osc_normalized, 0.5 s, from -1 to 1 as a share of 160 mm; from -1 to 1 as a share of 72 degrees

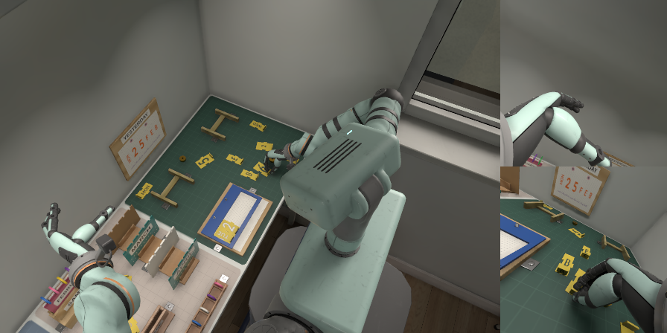R 330 -379 19, 6 30 -95, 98 -19 0, 2, tips 13 32 105, 21 47 106, 6 47 106. L 452 201 587, 44 -85 -28, -89 -45 -1, 81, tips 13 10 103, 18 -89 104, 3 -89 105. Base. Camera 38 335 1196, 26 -49 -83, -88 -47 0

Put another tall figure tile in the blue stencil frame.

[0.001, 0.001, 0.066, 0.000, 0.000, 0.000, 0.99, 0.005, 0.053, -0.019, -0.008, -0.022, -0.007, -0.005, -0.020, -0.012, 0.000, 0.000, 0.000, 0.000, 0.000, 0.000, -1.00, 0.000, 0.000, 0.000, 0.000, 0.000, 0.000, 0.000, 0.000, 0.000, 0.000, 0.000, 0.000]
